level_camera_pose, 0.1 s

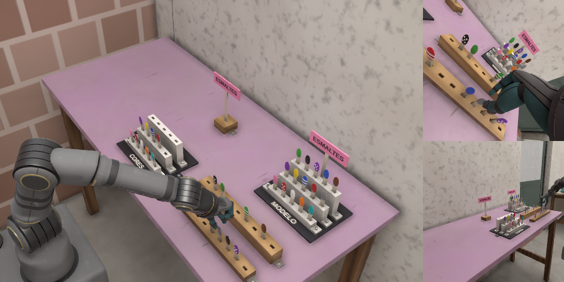R 24 952 771, 0 100 0, 81 0 58, 7, tips 13 25 105, 13 54 105, 6 36 62. Base. Camera 1046, 0 66 75, 100 0 0
R506738443500600500581500558007t500500500i500500500m500500500 B500500500

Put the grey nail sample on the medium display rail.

R506742443500600500581500559004t500504500i500497500m500500499
